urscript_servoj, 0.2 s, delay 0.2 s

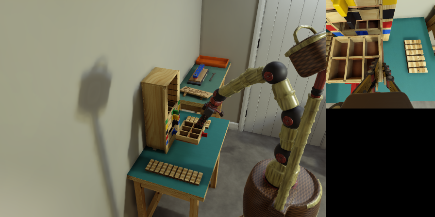R joints 14 5 23 108 32 26 -57, 609 -77 138, 40 14 -91, 29 -96 -2, 8. Torso joints 70. Base. Camera -131 1192 1268, 53 -64 -56, -78 -62 -3
servoj([0.2430, 0.0899, 0.4090, 1.8789, 0.5556, 0.4492, -0.9981])
rq_move(239)
set_torso([0.070])
set_base([0.000, 0.000, 0.0000])

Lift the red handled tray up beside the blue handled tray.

servoj([0.2075, 0.1528, 0.3697, 1.8024, 0.4956, 0.4846, -0.8973])
rq_move(255)
